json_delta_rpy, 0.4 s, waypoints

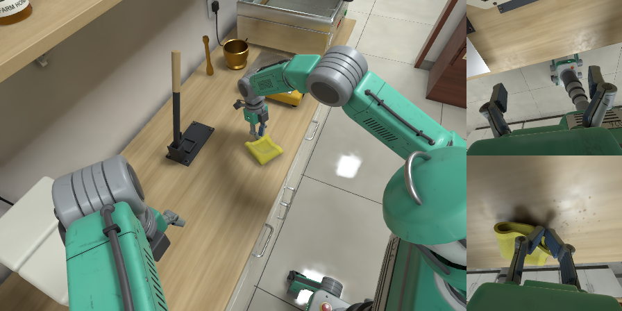R 568 -388 27, -18 7 -98, -36 -93 0, 3. L 496 188 348, 0 0 -100, 0 -100 0, 116. Base. Camera 291 241 828, 32 -50 -80, -87 -48 -4

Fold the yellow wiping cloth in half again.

{"right": {"position": {"x": -18.0, "y": 3.4, "z": 41.4}, "rotation": {"roll": -1.4, "pitch": -3.0, "yaw": -0.1}, "grip": 0.00}, "left": {"position": {"x": -0.5, "y": 0.3, "z": 0.2}, "rotation": {"roll": -0.1, "pitch": 0.0, "yaw": 0.0}}, "base": {"forward": 0.1, "left": -0.1, "turn_left": 0.0}}
